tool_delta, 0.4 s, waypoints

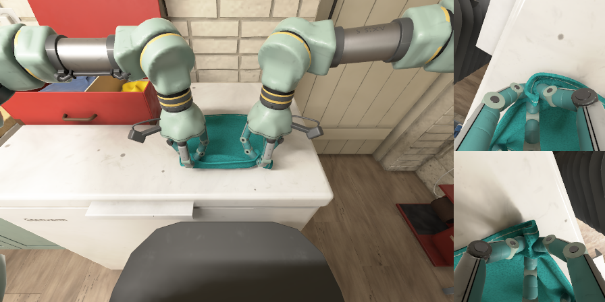R 79 362 302, -8 99 -9, -85 -11 -51, 7, tips 0 -12 144, 9 6 143, -10 7 144. L -82 361 294, 7 99 -8, -87 10 48, 7, tips 0 17 143, 8 1 147, -10 0 147. Base. Head 0 48. Camera 401, 0 75 67, 100 0 0

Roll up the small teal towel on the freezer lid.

R500501492479529501505t500519488i476485481m525484481 L501499492521530499519t500483491i465515470m537515470 B500500500
